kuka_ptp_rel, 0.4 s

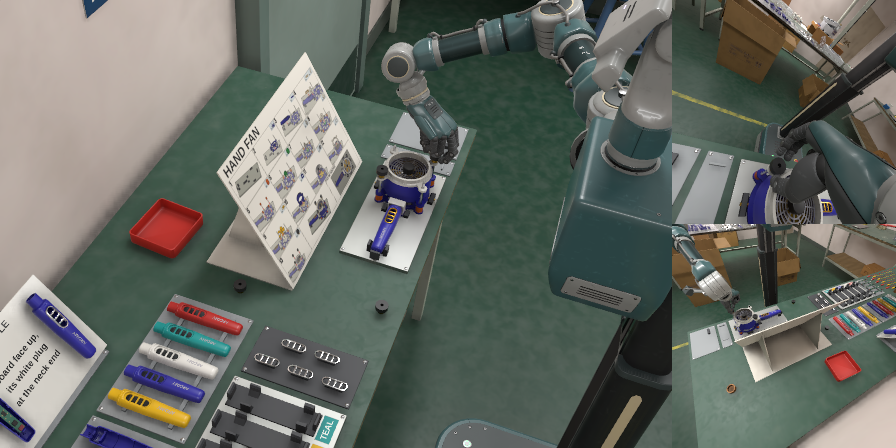R joints 79 69 -103 84 108 -100 -148, 377 -407 860, -3 -2 -100, -95 32 2, 28, tips 15 25 124, 23 68 125, 6 68 126, -10 40 66, -21 39 60. Torso joints 712. Base. Camera 184 906 1963, 21 -66 -72, -94 -35 5

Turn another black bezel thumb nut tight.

PTP_REL {A1 -0.11, A2 -1.20, A3 -0.14, A4 3.14, A5 -6.78, A6 -2.52, A7 -9.19}
GRIP(28.5)
